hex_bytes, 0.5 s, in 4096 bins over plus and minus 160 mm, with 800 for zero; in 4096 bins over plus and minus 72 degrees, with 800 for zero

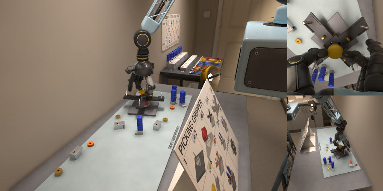R -14 393 870, -1 100 0, -57 0 82, 35, tips 0 -30 158, 30 95 176, 0 28 160, -30 107 171. Camera 505, -2 43 90, 100 4 0

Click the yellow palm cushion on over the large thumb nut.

7FB7FE7F4800800800C1280072D8628008008008009438A3800800800
